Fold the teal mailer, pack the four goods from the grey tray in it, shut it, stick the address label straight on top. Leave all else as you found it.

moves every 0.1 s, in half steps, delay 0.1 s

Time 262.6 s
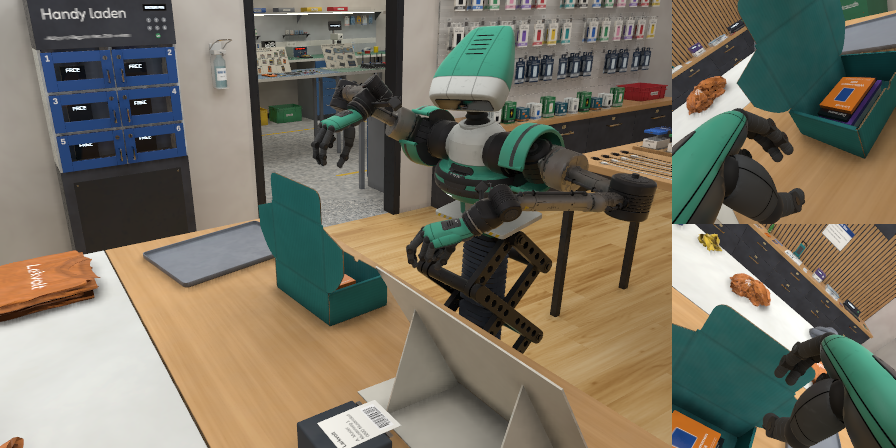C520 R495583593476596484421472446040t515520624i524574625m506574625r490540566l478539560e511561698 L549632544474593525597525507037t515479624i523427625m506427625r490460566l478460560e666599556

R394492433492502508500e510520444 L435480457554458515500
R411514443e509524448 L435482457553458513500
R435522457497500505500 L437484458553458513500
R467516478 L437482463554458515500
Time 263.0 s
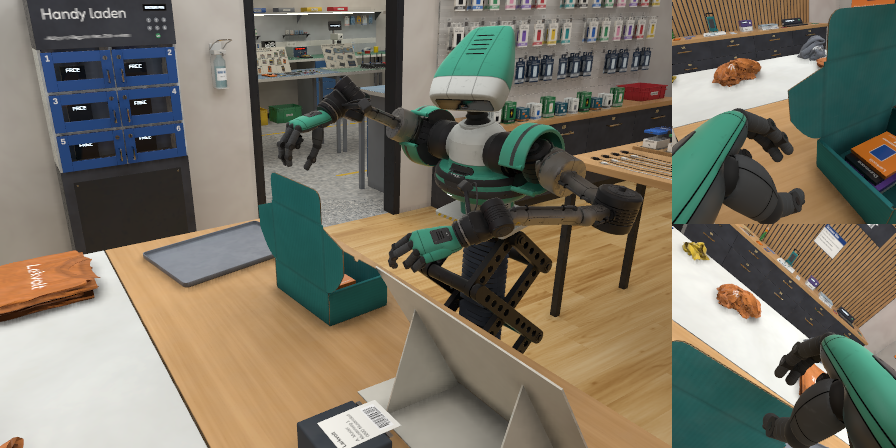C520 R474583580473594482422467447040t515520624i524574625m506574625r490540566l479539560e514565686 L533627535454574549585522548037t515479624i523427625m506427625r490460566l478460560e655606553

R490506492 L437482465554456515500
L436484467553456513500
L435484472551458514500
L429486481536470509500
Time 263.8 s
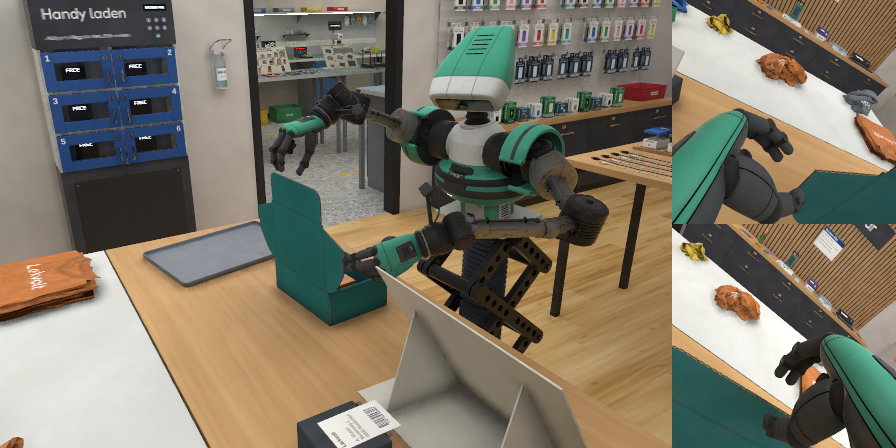C520 R473584579472594481422466447040t515520624i524574625m506574625r490540566l479539560e514566685 L508622529427542554559499581037t515479624i523427625m506427625r490460566l478460560e637610552

L495500505
hold
hold
hold
hold
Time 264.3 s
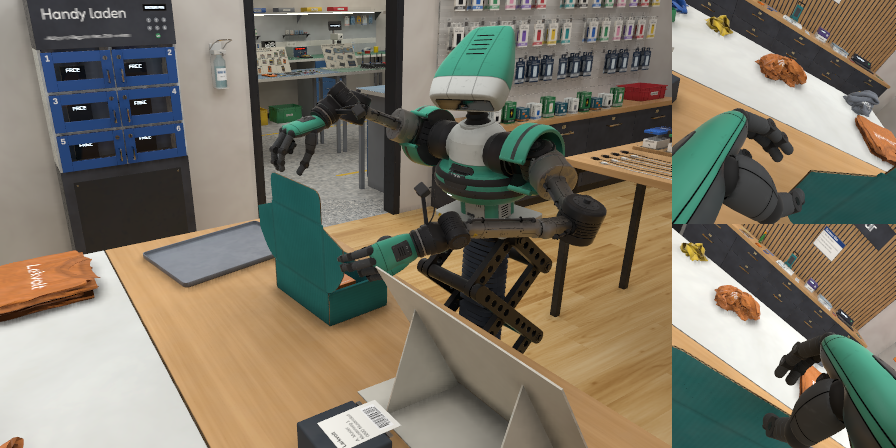C520 R473584579472594481422466447040t515520624i524574625m506574625r490540566l478539560e514566685 L507622529427542554559500581037t515479624i523427625m506427625r490460566l478460560e637610552

hold
R501498502 L501498502
R499498502
hold
L500498500
hold
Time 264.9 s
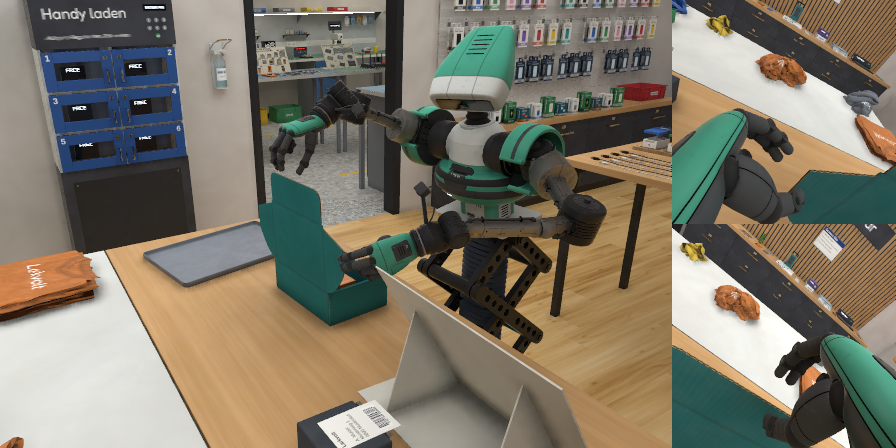C520 R473584579472594481422466447040t515520624i524574625m506574625r490540566l479539560e514566685 L507621530427542554559500581037t515479624i523427625m506427625r490460566l478460560e637610552

hold
R502518499t500505500i500495500m500495500
R504538499t500508500i500493500m500492500
R502550499t500512500i500488500m500488500
R502546501t500503500i500499500m500499500r500500499
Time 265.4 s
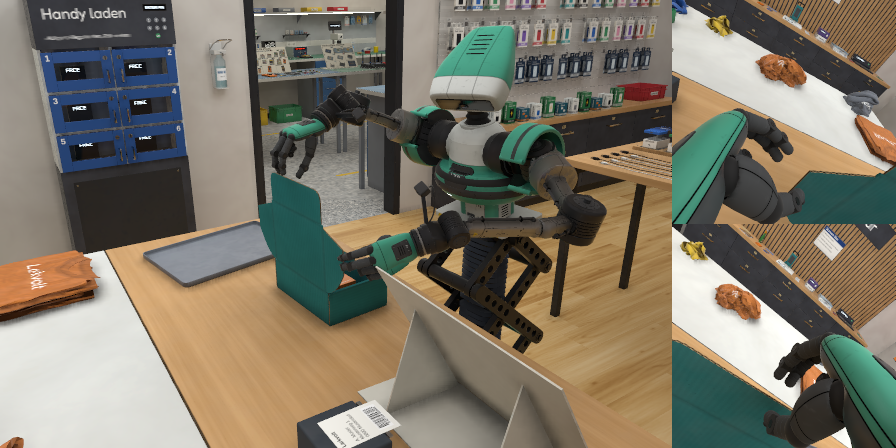C520 R473589579471594481422466447028t515525624i524569625m506568625r490540566l479539560e513568686 L507621530427542554559500581037t515479624i523427625m506427625r490460566l478460560e637610552

R501530502i500499500m500499500r499500500
Rt500503500i500495500m500495500r499500500
Rt500504500i500495500m500495500r500500501
Rt500504500i500494500m500495500r501500500
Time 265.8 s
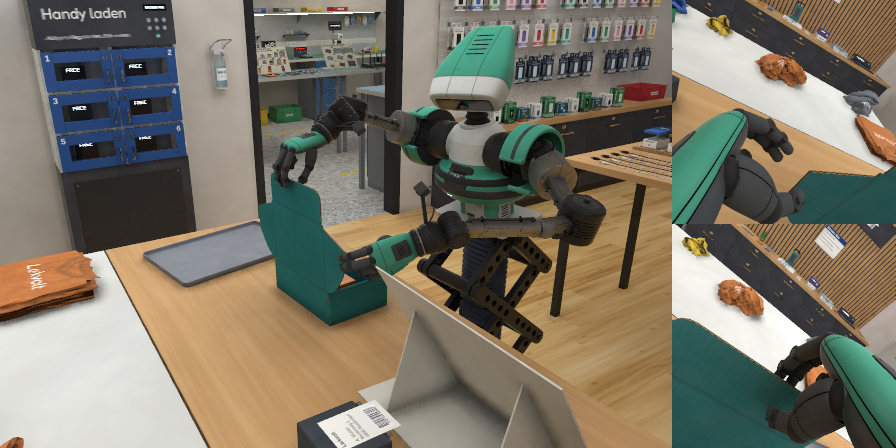C520 R473594579471594481422466447018t515530624i524563626m506563626r489540566l478539560e512570686 L507621530427542554559500581037t515479624i523427625m506427625r490460566l478460560e637610552

R502500499t500504500i500495500m500495500
Rt500504500i500495500m500495500
Rt500504500i500494500m500494500
Rt500504500i500494500m500494500
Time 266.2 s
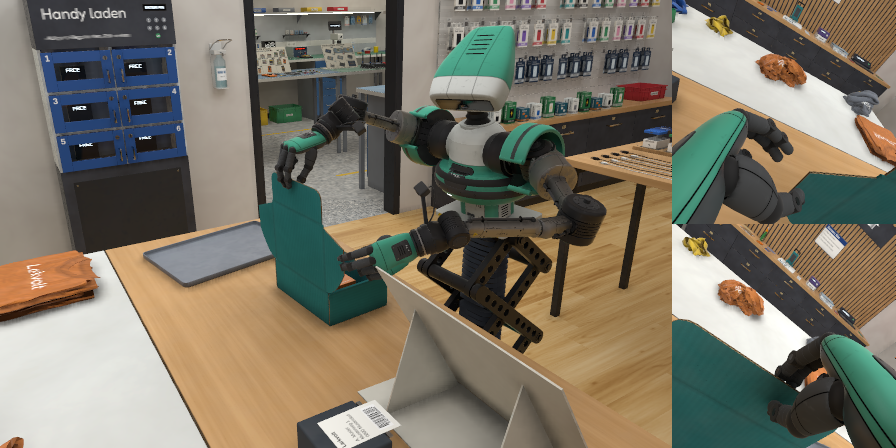C520 R473594579471594481422466447009t515534624i524558626m506558626r490540566l478539560e512570686 L507621530427542554559500581037t515479624i523427625m506427625r490460566l478460560e637610552

Rt500504500i500494500m500494500
R503498503499500502500t500504500
R516502512494500508500t500505498i499496498m500498498
R531506523488500518500t501512496i497493497m500496497r500500497l501501498e487490545
